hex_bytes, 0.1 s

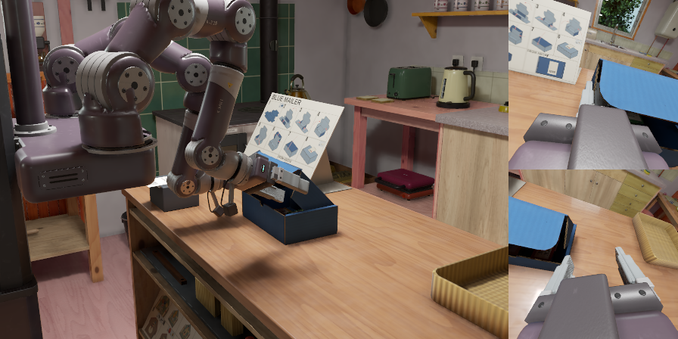R 77 364 1139, 82 47 34, 55 -45 -71, 80. L 8 393 1401, 86 3 50, 51 -6 -86, 6. Base. Camera 516, 0 26 96, 100 1 0

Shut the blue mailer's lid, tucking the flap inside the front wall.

8678367D78877B2767274800800800800800800FFF800800800
